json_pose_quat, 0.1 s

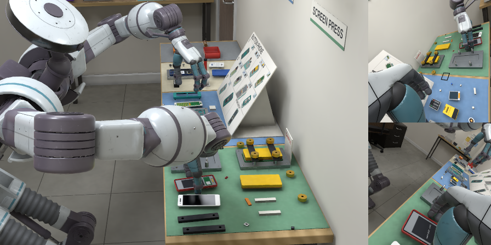R 590 -186 22, 0 0 -100, -21 98 0, 71, tips 21 12 153, 30 104 155, 6 104 155. L 571 241 162, 0 0 -100, -75 66 0, 69, tips 21 -13 153, 30 -103 155, 6 -103 154. Camera 593 -1417 838, -2 89 -45, 100 1 -2
{"right": {"position": [0.590, -0.186, 0.022], "rotation": [0.000, 0.103, -0.995, -0.002], "gripper": 0.071, "thumb": [0.021, 0.012, 0.153], "index": [0.030, 0.104, 0.155], "middle": [0.006, 0.104, 0.155]}, "left": {"position": [0.571, 0.241, 0.162], "rotation": [0.002, 0.411, -0.911, 0.000], "gripper": 0.069, "thumb": [0.021, -0.013, 0.153], "index": [0.030, -0.103, 0.155], "middle": [0.006, -0.103, 0.154]}}

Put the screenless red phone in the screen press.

{"right": {"position": [0.590, -0.186, 0.019], "gripper": 0.072, "thumb": [0.022, 0.012, 0.153], "middle": [0.006, 0.105, 0.155]}, "left": {"gripper": 0.070, "index": [0.030, -0.104, 0.155]}}
